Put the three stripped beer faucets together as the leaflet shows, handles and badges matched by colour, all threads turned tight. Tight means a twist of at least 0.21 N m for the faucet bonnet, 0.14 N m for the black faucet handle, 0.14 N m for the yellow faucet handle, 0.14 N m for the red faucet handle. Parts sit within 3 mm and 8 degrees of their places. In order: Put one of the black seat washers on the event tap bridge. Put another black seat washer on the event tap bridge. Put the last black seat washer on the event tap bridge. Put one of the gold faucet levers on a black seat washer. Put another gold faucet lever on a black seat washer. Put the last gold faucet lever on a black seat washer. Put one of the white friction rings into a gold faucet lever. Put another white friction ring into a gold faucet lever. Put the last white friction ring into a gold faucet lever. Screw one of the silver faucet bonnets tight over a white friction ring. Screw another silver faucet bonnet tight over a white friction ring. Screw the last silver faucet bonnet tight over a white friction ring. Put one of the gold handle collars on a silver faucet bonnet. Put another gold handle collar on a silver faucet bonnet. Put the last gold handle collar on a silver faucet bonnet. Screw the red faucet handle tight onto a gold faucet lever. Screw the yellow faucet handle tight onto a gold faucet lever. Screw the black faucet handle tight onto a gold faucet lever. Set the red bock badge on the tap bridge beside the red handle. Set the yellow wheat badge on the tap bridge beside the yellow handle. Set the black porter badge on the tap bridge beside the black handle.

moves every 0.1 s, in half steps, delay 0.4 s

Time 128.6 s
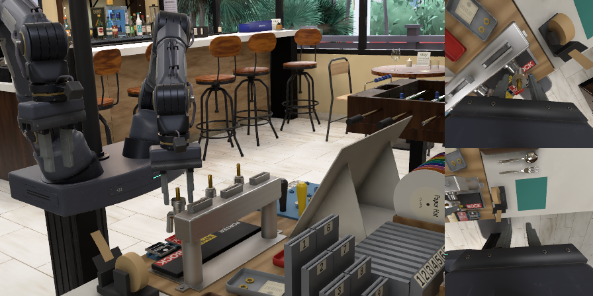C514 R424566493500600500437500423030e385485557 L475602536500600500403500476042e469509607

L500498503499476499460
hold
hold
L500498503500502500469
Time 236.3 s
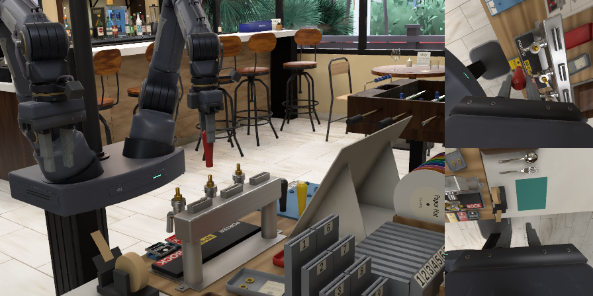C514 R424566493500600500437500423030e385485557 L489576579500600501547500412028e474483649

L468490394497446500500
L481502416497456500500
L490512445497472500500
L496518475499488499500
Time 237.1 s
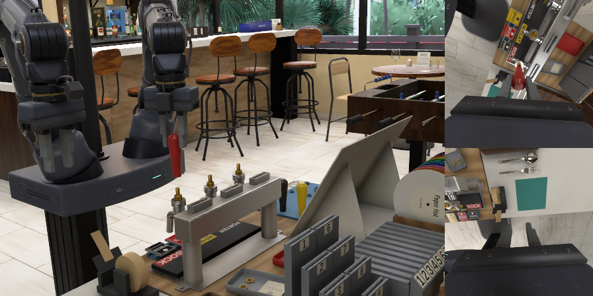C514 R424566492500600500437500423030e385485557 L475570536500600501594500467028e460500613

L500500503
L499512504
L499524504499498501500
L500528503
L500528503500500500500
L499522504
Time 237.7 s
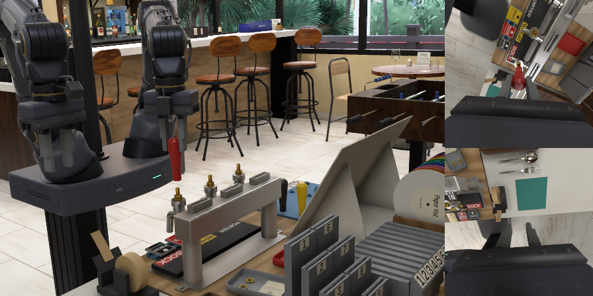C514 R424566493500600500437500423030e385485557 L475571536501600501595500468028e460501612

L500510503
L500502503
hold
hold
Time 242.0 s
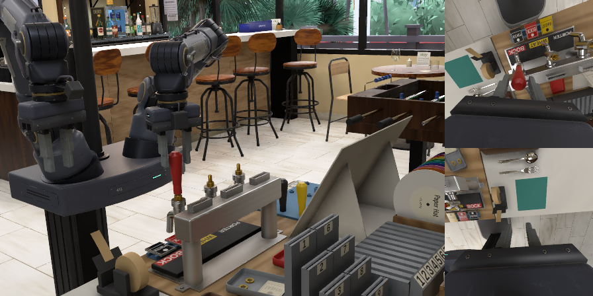C514 R424566493500600500437500423030e385485557 L475579536499600501588500547041e492516612

L500498503500404500500
L500498503499388499500
L500498503499386499500
L500498503500384500500
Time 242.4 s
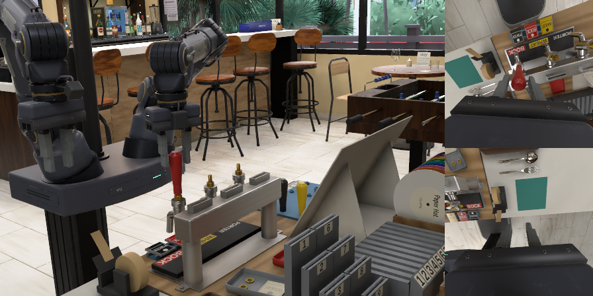C514 R424566493500600500437500423030e385485557 L475579536499600501586500551041e492516612

L500498503500386500500
L500498503500384500500
L500498506500384500500e486490501
L499498504500386500500
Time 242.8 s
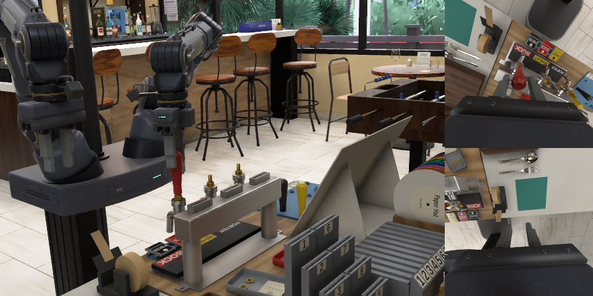C514 R424566493500600500437500423030e385485557 L475579536500600500519500598041e489512613

L500498503500386500500
L500498503500384500500
L500498503500384500500
L500498503500386500500
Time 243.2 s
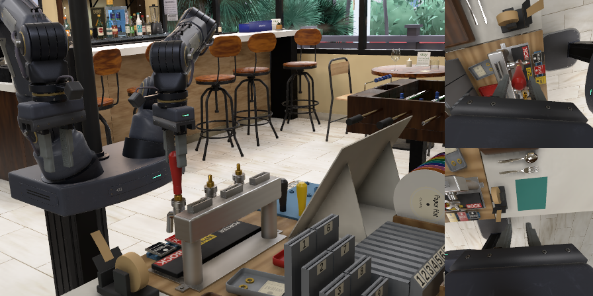C514 R424566493500600500437500423030e385485557 L475579536500600500436500577041e485509614

L500498503500386500500
L499498504500384500500
L499498504500386500500
L500498503500386500500
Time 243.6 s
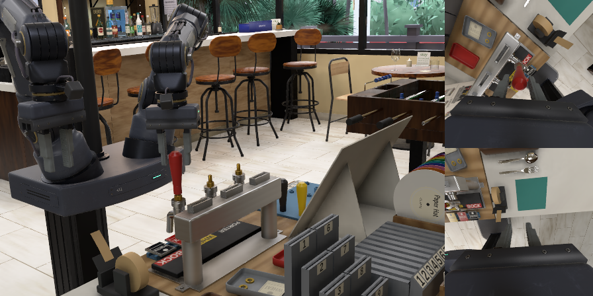C514 R424566493500600500437500423030e385485557 L475579536500600500400500501041e480506614

L500498503500386500500
L497498503500386500500
L497498503500384500500
L500498503499386499500e481496497
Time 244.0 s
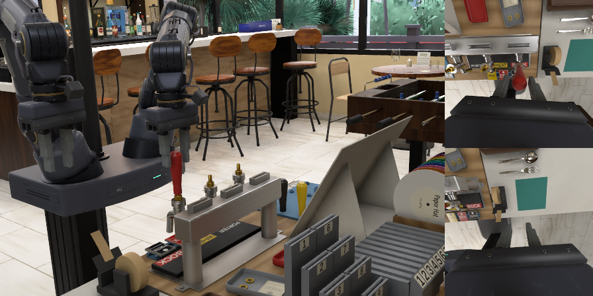C514 R424566493500600500437500423030e385485557 L475579536500600500436501423041e474504613

L500498503499384499500
L500498503499386501500
L499500504499384501500
L499498504500386500500
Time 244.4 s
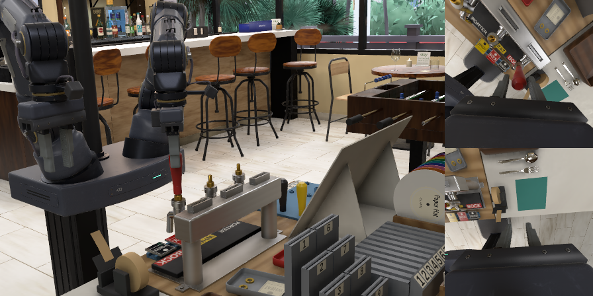C514 R424566493500600500437500423030e385485557 L475579536500600501518501402041e468503612

L500498503500392500460
L500498503500432500500
hold
hold
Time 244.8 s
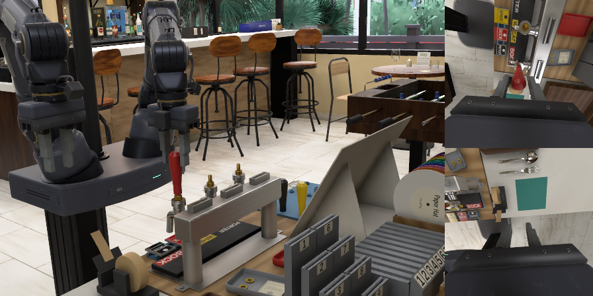C514 R424566493500600500437500423030e385485557 L475579536500600500587500451041e463502612

hold
L500498503
hold
hold
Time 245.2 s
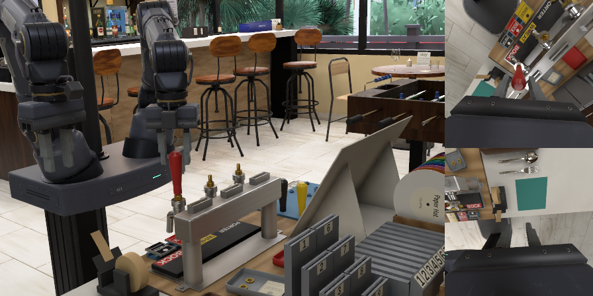C514 R424566493500600500437500423030e385485557 L475579536500600500599500489041e459502611

hold
hold
L500498503499548499500
L500498503499596499500
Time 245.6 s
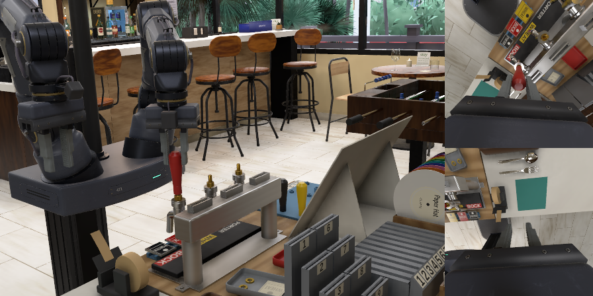C514 R424566493500600500437500423030e385485557 L475579536500600500599500489028e459502611

L500498503500616500500
L500498503500616500500
L500498503500616500500
L500498503499614501500
L500498503499616501500
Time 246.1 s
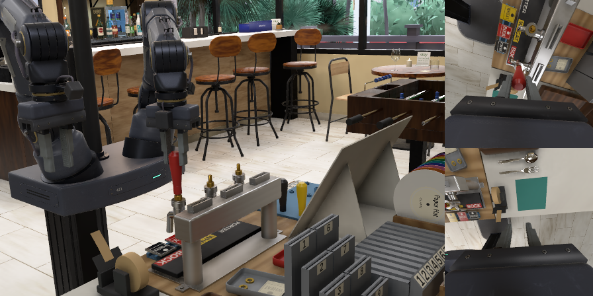C514 R424566493500600500437500423030e385485557 L475579536500600500584500446028e462502611

L500498503500616500500
L499498504500616500500
L499498504500614500500
L499498504500614500500
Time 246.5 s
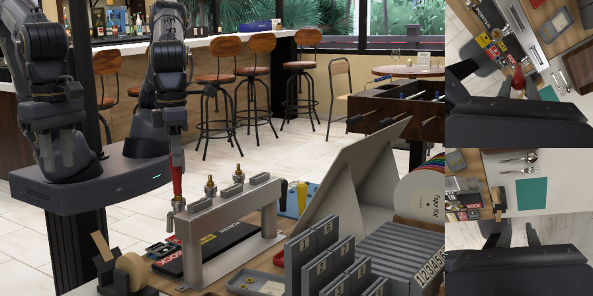C514 R424566493500600500437500423030e385485557 L475579536500600500501500400028e469503612

L500498506500616500500
L500498506500616500500e533516499
L500498506500618500500
L500498506501618501500
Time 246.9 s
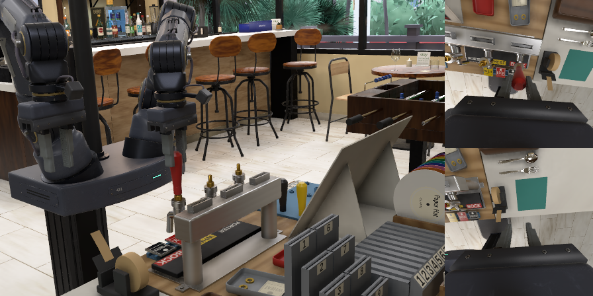C514 R424566492500600500437500423030e385485557 L475579536501600500432500427028e473503613

L500498506500616500500
L500498506500614500500
L502498504500614500500
L502498504500618500500
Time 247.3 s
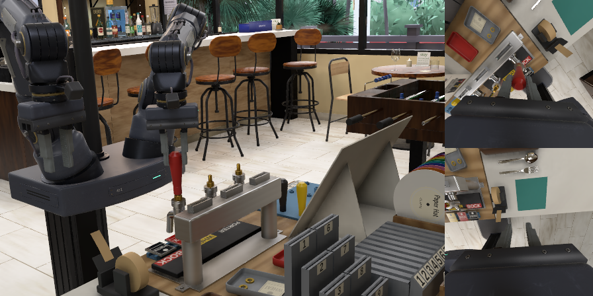C514 R424566492500600500437500423030e385485557 L475579536500600500401500517028e480507614

L502498504500614500500
L502498504500616500500
L502498504500616500500
L502498504500616500500
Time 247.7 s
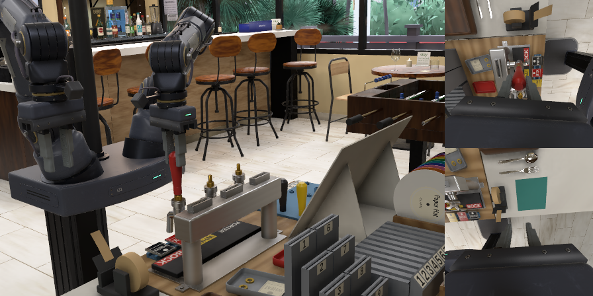C514 R424566493500600500437500423030e385485557 L474579536500600499440500580028e484509614

L502498504500614500500
L502498504499616499500e521522494
L502498504499606499513
L502498504500568500500
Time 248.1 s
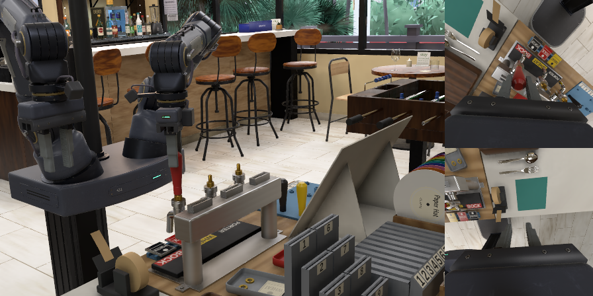C514 R424566493500600500437500423030e385485557 L474579536499600500523500597028e488512613

hold
hold
L499500501500500500500
hold
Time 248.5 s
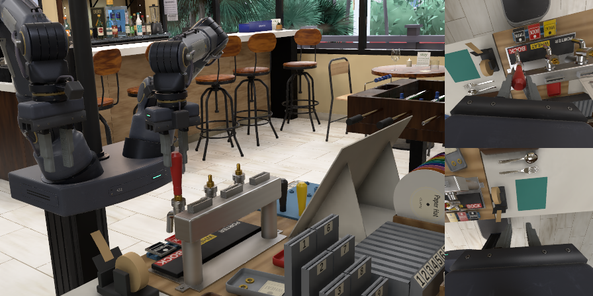C514 R424566493500600500437500423030e385485557 L474579536500600500586500550028e492516613

hold
L499498504
hold
hold
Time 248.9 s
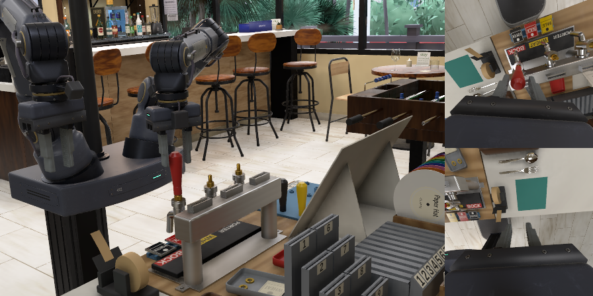C514 R424566493500600500437500423030e385485557 L475579536500600500589500546041e492516613

hold
L500498503500452500500
L500498503500402500500
L500498503500384500500
L499498504500384500500
L500498503500384500500
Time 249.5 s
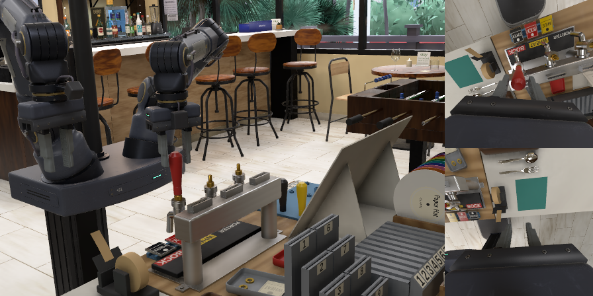C514 R424566493500600500437500423030e385485557 L475579536500600500587500550041e492516613

L500498503500382500500
L499498501500386500500
L499498504501384499500e484490500
L500498503500384500500
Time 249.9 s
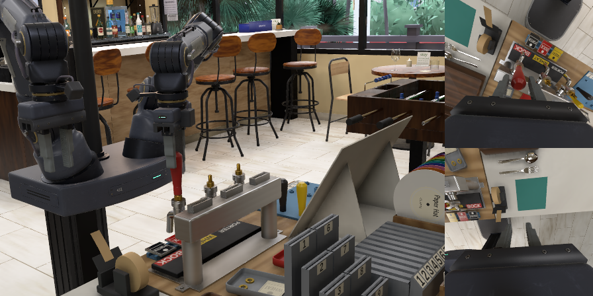C514 R424566493500600500437500423030e385485557 L475579536499600500518500598041e489513613

L500498503500384500500
L499498504500386500500
L500498503500382500500
L500498503500386500500
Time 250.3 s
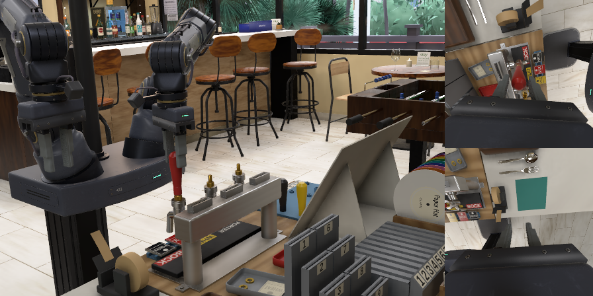C514 R424566493500600500437500423030e385485557 L475579536500600500436500576041e485509613

L500498503500388500500
L500498503500386500500
L499498504500382500500
L499498504500384500500
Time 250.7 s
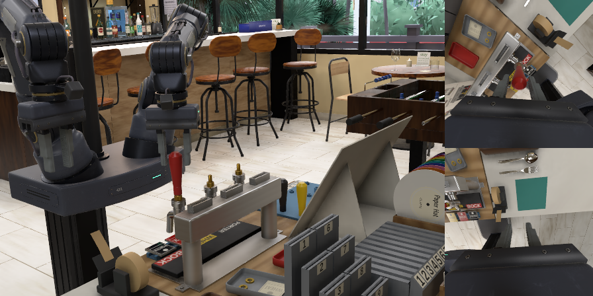C514 R424566493500600500437500423030e385485557 L475579536500600500400500500041e480506613

L500498503500386500500
L500498503500384500500
L500500503500384500500
L500500503500386500500e481498497
